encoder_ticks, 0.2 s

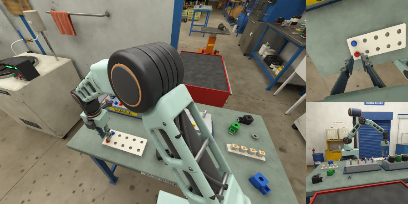R joints -58 39 10 90 -8 53 71, 257 495 68, 0 -1 -100, 0 -100 1, 28. Torso joints 399. Base. Head 17 44. Camera -1 159 640, 69 21 -69, 29 -96 0
1385,2487,2164,3068,1957,2652,2858,28,399,0,0,2048,2238,2546

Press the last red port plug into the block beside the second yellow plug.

1385,2489,2163,3069,1957,2648,2858,28,399,0,0,2048,2238,2546
